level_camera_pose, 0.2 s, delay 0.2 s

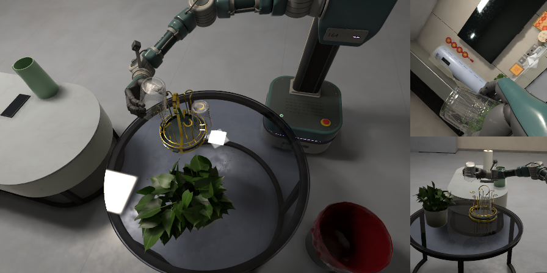R -189 501 464, 75 -10 -66, -66 -20 -72, 66, tips 16 4 124, 21 85 125, 4 86 125, -12 86 122, -28 88 108. Camera 808, -6 83 55, 100 7 0
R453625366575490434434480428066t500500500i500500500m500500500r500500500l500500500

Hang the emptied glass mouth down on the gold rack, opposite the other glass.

R444637381562481424423497437052t501545491i500477497m500487498r500494499l500499500
